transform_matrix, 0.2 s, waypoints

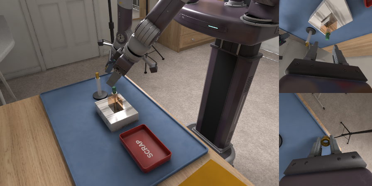R 422 -339 808, 27 -43 -86, -47 -84 27, 29. L 532 -26 936, 35 -45 -82, 79 62 0, 49. Base. Camera 800 572 1323, -44 -69 -57, -84 54 -1
right matrix: 0.843 -0.467 0.267 0.422 -0.330 -0.841 -0.430 -0.339 0.425 0.274 -0.863 0.808; gripper: 0.029
left matrix: -0.508 0.788 0.349 0.532 0.649 0.616 -0.446 -0.026 -0.567 0.000 -0.824 0.936; gripper: 0.049
base: 0.000 0.000 0.000

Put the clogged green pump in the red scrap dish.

right matrix: 0.843 -0.468 0.267 0.422 -0.330 -0.840 -0.430 -0.339 0.426 0.274 -0.863 0.808; gripper: 0.000
left matrix: -0.508 0.788 0.349 0.533 0.649 0.616 -0.447 -0.026 -0.567 0.000 -0.824 0.928; gripper: 0.045
